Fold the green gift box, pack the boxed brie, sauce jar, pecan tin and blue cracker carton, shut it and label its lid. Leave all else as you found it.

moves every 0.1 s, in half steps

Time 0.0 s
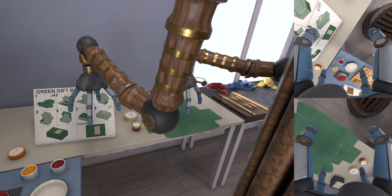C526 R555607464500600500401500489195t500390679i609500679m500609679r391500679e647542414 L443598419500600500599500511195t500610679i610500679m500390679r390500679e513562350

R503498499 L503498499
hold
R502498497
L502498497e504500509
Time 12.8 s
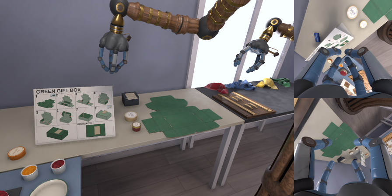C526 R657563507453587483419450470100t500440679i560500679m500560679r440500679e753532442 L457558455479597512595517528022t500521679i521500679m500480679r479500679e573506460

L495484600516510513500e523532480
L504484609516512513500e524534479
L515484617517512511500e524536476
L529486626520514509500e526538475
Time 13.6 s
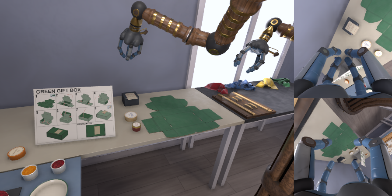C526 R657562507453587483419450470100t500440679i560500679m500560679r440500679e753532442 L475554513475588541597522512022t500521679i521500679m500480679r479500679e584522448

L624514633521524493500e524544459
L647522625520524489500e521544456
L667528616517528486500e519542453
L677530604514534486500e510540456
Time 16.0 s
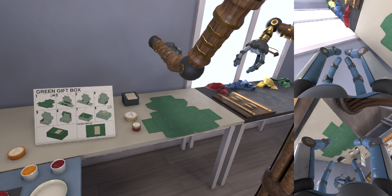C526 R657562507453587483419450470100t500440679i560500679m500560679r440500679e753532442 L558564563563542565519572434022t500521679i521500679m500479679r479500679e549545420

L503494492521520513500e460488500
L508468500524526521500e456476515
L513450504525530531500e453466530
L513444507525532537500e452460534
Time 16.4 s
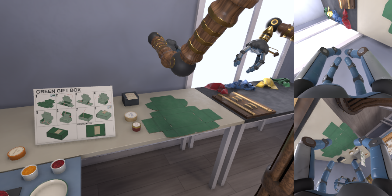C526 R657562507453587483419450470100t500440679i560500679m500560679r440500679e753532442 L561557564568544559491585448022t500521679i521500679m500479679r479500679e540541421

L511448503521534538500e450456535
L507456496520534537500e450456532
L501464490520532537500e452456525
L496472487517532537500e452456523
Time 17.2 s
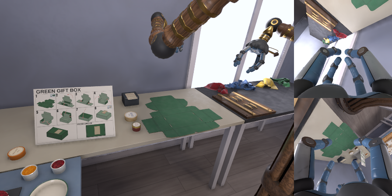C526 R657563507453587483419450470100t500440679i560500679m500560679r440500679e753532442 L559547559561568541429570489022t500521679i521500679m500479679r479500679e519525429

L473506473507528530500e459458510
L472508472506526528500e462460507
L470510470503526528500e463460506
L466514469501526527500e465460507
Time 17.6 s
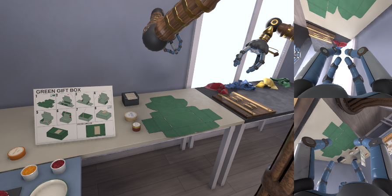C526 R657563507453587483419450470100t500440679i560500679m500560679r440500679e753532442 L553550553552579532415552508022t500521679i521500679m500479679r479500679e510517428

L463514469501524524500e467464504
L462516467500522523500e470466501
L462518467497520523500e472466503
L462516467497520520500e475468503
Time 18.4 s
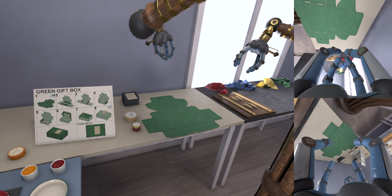C526 R657562507453587483419450470100t500440679i560500679m500560679r440500679e753532442 L536559540533593517409526533022t500521679i521500679m500479679r479500679e497505425

L470512473496512513500e487478501
L472510474494512511500e489478503
L475508477494510508500e492484503
L477508480496508507500e493486501
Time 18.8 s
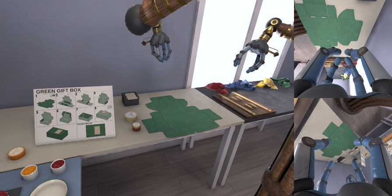C526 R657563507453587483419450470100t500440679i560500679m500560679r440500679e753532442 L530562535527596511411521540022t500521679i521500679m500479679r479500679e493501424

L482506484497506506500e496488501
L486504486499504504500e497492503
L490504487499504504500
hold
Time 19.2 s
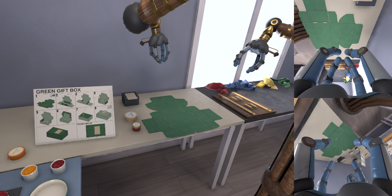C526 R657562507453587483419450470100t500440679i560500679m500560679r440500679e753532442 L527563533524597509411518543022t500521679i521500679m500479679r479500679e491500423

L499498496
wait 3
R500502497 L500502497
R500510497e499510507 L500512497e504508507
R500520497e497522508 L500522497e504520507
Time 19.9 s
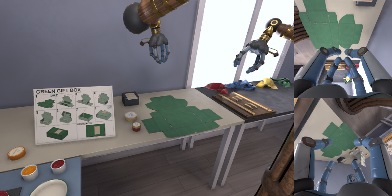C526 R657564507453587483419450470100t500440679i560500679m500560679r440500679e753533442 L527564533524597509411518543022t500521679i521500679m500479679r479500679e491501423

R500530497e497532508 L500528497e504530507
R499538499e497538506 L500536497e504536507
R500546497e496542504 L500546497e506542506
R500548497e497542503 L500550497e506544506
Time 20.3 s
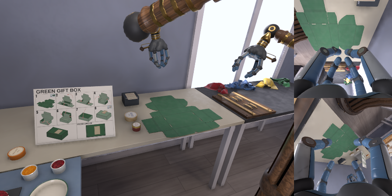C526 R657573507453587483419450470100t500440679i560500679m500560679r440500679e753542442 L527573533524597509411518543022t500521679i521500679m500479679r479500679e492509423

R500542497e497540506 L500542497e506542506
R500538497e497538506 L500536497e504538507
R500538497e497538506 L500536497e504538507
R500540497e497538506 L500540497e504538507
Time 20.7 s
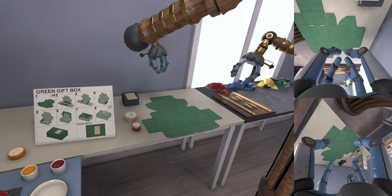C526 R657582507453587483419450470100t500440679i560500679m500560679r440500679e753551441 L527583533524597509411518543022t500521679i521500679m500479679r479500679e492518423

R500536497e499538507 L500538497e503538506
R500536497e499540507 L500536497e503538506
R500540497e497540506 L499538496e504540507
R500538497e497538506 L499538496e504538507
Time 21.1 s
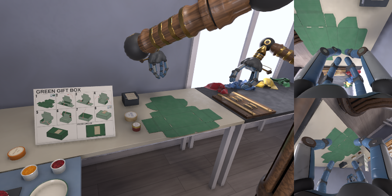C526 R657591507453587483419450470100t500440679i560500679m500560679r440500679e753560441 L527592533524597509411518543022t500521679i521500679m500479679r479500679e492527423

R500534497e499536507 L500536497e504536507
R500536497e499538507 L500536497e504538507
R499540499e497540506 L500540497e504540507
R499538499e497538508 L500538497e504538507
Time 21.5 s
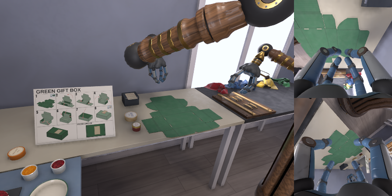C526 R657600507453587483419450470100t500440679i560500679m500560679r440500679e753569441 L527601533524597509411518543022t500521679i521500679m500479679r479500679e492536423

R500536497e499538507 L500536497e504536507
R500536497e497538506 L500534497e504538507
R500538497e497538506 L500536497e504538507
R500538497e497538506 L500538497e504538507
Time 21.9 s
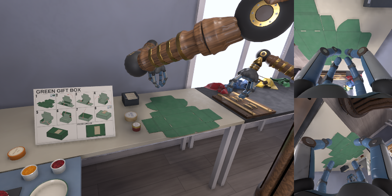C526 R657609507453587483419450470100t500440679i560500679m500560679r440500679e753577441 L527609533524597509411518543022t500521679i521500679m500479679r479500679e492545423

R500536497e499538507 L499536499e504538507
R500538497e499538507 L499538499e504538507
R500538497e499538507 L500538497e503538506
R499530499e499538510 L500532497e503536506
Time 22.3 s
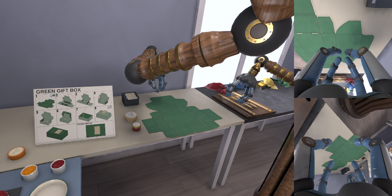C526 R657618507453587483419450470100t500440679i560500679m500560679r440500679e753586441 L527618533524597509411518543022t500521679i521500679m500479679r479500679e492554423

R499520499e500530511 L500520497e501528507
R500512497e500516508 L500510497e501516507
hold
hold
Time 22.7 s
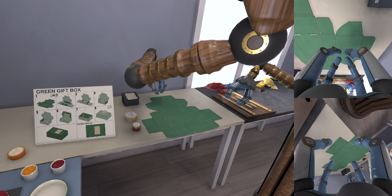C526 R657621507453587483419450470100t500440679i560500679m500560679r440500679e753590442 L527621533524597509411518543022t500521679i521500679m500479679r479500679e491558423

L514518511
L528540528
L541556541
L548564548
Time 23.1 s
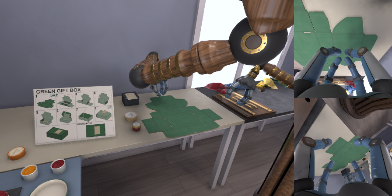C526 R657621507453587483419450470100t500440679i560500679m500560679r440500679e753590442 L532629539525597508411519543022t500521679i521500679m500479679r479500679e498560429

L554566551
L549566550
L540566540e562506548
L528564526e552506535
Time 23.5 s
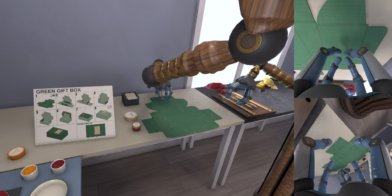C526 R657621507453587483419450470100t500440679i560500679m500560679r440500679e753590442 L543644550525597508412519543022t500521679i521500679m500479679r479500679e512562441

L513554513
L504542501
L500528497
L500524494
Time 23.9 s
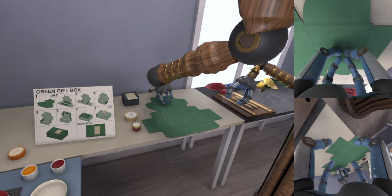C526 R657621507453587483419450470100t500440679i560500679m500560679r440500679e753590442 L544653552524597509411518543019t500518677i519499678m500479679r479500679e517563443

Lt500503502
L503522494t500505503i503502502
L503522494t500506503i503503502
Lt500508504i504504503
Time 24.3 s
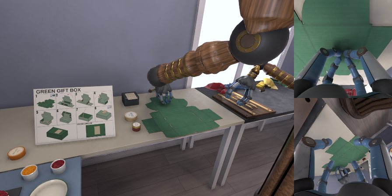C526 R657621507453587483419450470100t500440679i560500679m500560679r440500679e753590442 L544653552523597509411517543017t500516676i518497677m500479679r479500679e517564444

R496500501 L506520494i505504503
R482504518499500501500 L517518494t500510505i506505504
R466508540 L533516496t500510505
R452514559499500504500 L550516499t500509505i507503504
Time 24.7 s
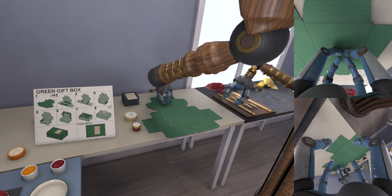C526 R653622512453586482419449470100t500440679i560500679m500560679r440500679e750590448 L546653552523597510411517542020t500519678i519503678m500479679r479500679e518564444

R443518571500500506500 L561518502t500508505
R438520573500500506500 L565518500t500509505i507499504
R436520575500502506500 L565520497i507498504
R436518575500502506500e452482568 L562520497i508497503e531506514
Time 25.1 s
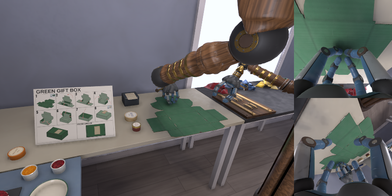C526 R640627528449584479421445471100t500440679i560500679m500560679r440500679e740588463 L558652554522597510411516542021t500520678i519504678m500479679r479500679e522565446

R436518575501502507500e450478566 L561520496e531504514
R438518576501502507500e445480563 L540522494i508496503
R438520576501502507500e439478561 L518526493t500510505i508496504
R438520576501502507500e433476561 Li508496504
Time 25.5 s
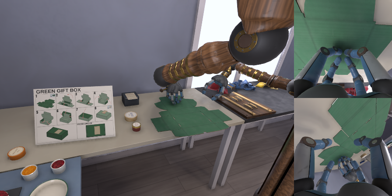C526 R626631545445581478424441472100t500440679i560500679m500560679r440500679e728582478 L565652554522597510411516542020t500519678i520502678m500479679r479500679e525564448

R438520576500502506500e429472559 Li508495504
R438520576500502506500e423470559 Lt500511505i509495504
R438520576503504506500e418466556
R442524569501504504500e415468548 Lt500512505i509494504
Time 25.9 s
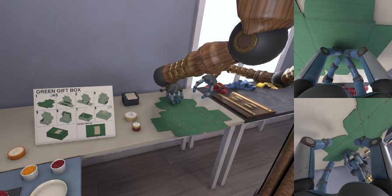C526 R612636562442578477427437473100t500440679i560500679m500560679r440500679e710575492 L565652554522597510411516542020t500519678i520502678m500479679r479500679e525564448

R450528558501502504500e414470541
R469534534 Lt500513506i510494505
R487532510
R499520499
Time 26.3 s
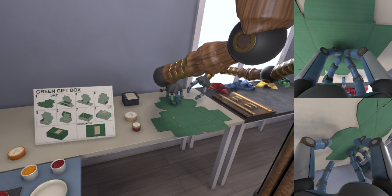C526 R604643570440576476428435473100t500440679i560500679m500560679r440500679e697571497 L565652554522597510411516542020t500519678i520500678m500479679r479500679e525564448

R501506499 Lt500514506
hold
Lt500514506i511497505
hold
Li511498505
R500500500
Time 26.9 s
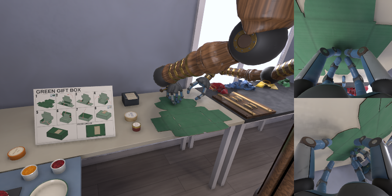C526 R604644570440577478428436473100t500440679i560500679m500560679r440500679e697572496 L565652554522597510411516542021t500520678i520499679m500479679r479500679e525564448

hold
hold
hold
R500510494500506500500 Li512499505
R500518489500510500500
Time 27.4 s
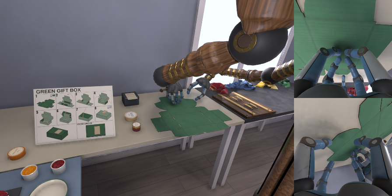C526 R604645570439577479427436475098t500442679i560500679m500560679r440500679e698573496 L565652554522597510411516542021t500520678i520499679m500479679r479500679e525564448

R493514487
R483506489500502500500 Lt500513506
R479506490t500496501 Li512499505
R477504491t500495501
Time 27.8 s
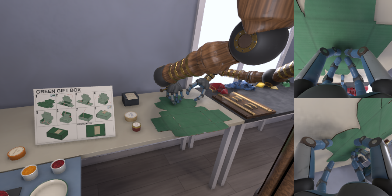C526 R602645569440578481426437477099t500442678i560500679m500560679r440500679e699575494 L566652554522597510411516542022t500521678i520499679m500479679r479500679e525564448

R480502491t500496501 Li512500505
R484498493 Lt500512506
R487492493
R489486494
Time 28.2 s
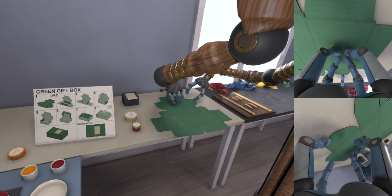C526 R601644568440578481426437477106t500434679i560500679m500560679r440500679e699575494 L565652554522597510411516542021t500520678i520499679m500479679r479500679e525564448

R489478494t500504500 Lt500512506
R484470493t500507500 Li513501505
R480470491t500510500e499490507
R476472490t500512499e496490507 Li513502505
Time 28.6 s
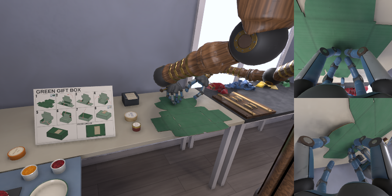C526 R599638568440578481425438477109t500431680i560500679m500560679r440500679e700573495 L565652554522597510411516542021t500520679i521499679m500479679r479500679e524564448

R476478490t500515499e490494504
R476486490t500516498 Li512502505
R479496490t500517498
Rt500517498 Lt500511505
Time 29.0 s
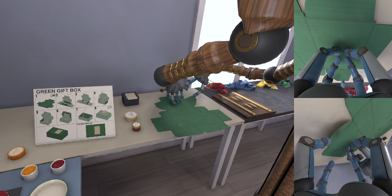C526 R598634567441579482425439476103t500437679i560500679m500560679r440500679e700572496 L566652554522597510411516542022t500521679i521499679m500479679r479500679e525564448

Rt500515498
Rt500513498 Li511502505
hold
R483508491t500505500 Lt500510504
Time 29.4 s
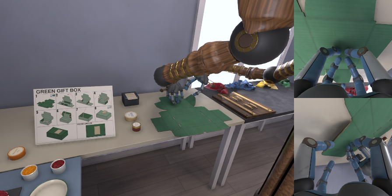C526 R598634567441579482425439476089t500451676i560500679m500560679r440500679e700571496 L566652554522597510411516542022t500521679i521500679m500479679r479500679e525564448

Rt500500501
Rt500495503
R489512494t500491504 Li511502505
R500512497t500489504 Lt500509504
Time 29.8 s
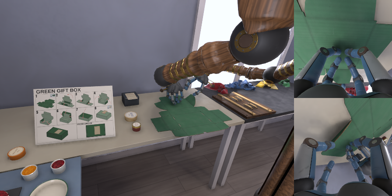C526 R598634567441579482425438476090t500450677i560500679m500560679r440500679e700571496 L566652554522597510411516542022t500521679i521500679m500479679r479500679e525564448

R511512500t500487504
R521518504t500490502 Lt500508504
R530522507
R527530507t500499500 Lt500508504i510502505
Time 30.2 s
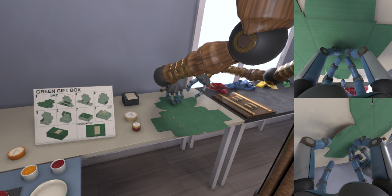C526 R603638569439577481427436477103t500438680i560500679m500560679r440500679e701573495 L566652554523597509411517542022t500521679i521500679m500479679r479500679e525564448

R514538503t500502499
R493534496
R479524493t500502499
R476512493
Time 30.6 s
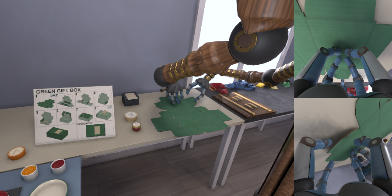C526 R601645568439577480427436477100t500440679i560500679m500560679r440500679e699575494 L566652554523597509411517542022t500521679i521500679m500479679r479500679e525564448

R482504493 Lt500507504
R489500494
hold
Li510503504
hold
L507524493
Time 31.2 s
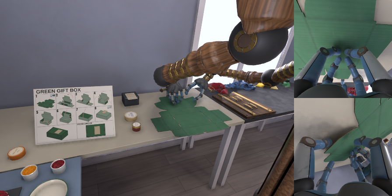C526 R599645567439577480427436477100t500440679i560500679m500560679r440500679e698576494 L566652554523597510411517542021t500520679i521499679m500479679r479500679e525564448

L507510493
L509492489
L511480472506500500500i508502504
L513470451511498506500t500501500i504500502
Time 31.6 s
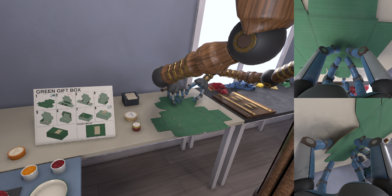C526 R600645568439577480427436477098t500442678i560500679m500560679r440500679e698576494 L567650552522597511411516543028t500527682i529502683m500479679r479500679e521566445

Rt500497501 L514472432516498510500t500495497i494498498e442524442
L519484422517500511500t500494497i491498496e449528438
L521496417518500513500i492498496e458536435
Re491490508 L524498408521498516500t500498499
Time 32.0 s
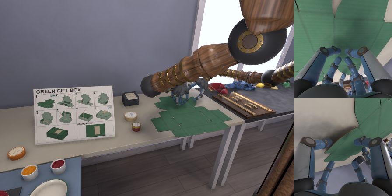C526 R599645568439577481427436477100t500440679i560500679m500560679r440500679e698576493 L571646536513596525410501543023t500522679i523501680m500479679r479500679e508573429

L527498397523498517500
L529498393524498518500
Rt500498500 L529500393525498520500
L529502393524498521500
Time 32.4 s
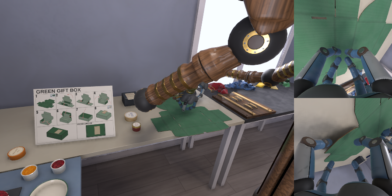C526 R599645568439577480427436477100t500441679i560500679m500560679r440500679e699575494 L577645514499590544410480539022t500521679i521500679m500479679r479500679e502583411

L529502393524498521500
L529502393525498523500
L527502394525498520500
L524508402524496518500
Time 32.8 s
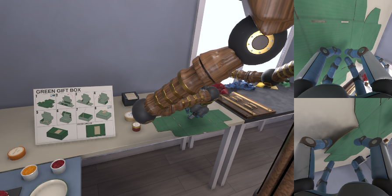C526 R599645568439577480427436477100t500440679i560500679m500560679r440500679e698575494 L583645491486578561414460532022t500521679i521500679m500479679r479500679e502589399

L519518417520496517500
L513534451511498511500
L504544484
L500538497
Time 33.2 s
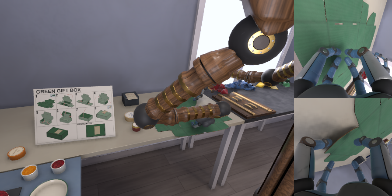C526 R599645568439577480427436477100t500440679i560500679m500560679r440500679e698575494 L586651480479570568417450526022t500521679i521500679m500479679r479500679e504592396

R497500497500500503500 L500524497
R490498496497500511500 L499516499i503497502
R480496491494500517500 Li505495503m504494503
R469494489493500521500 Li507494504m506493504
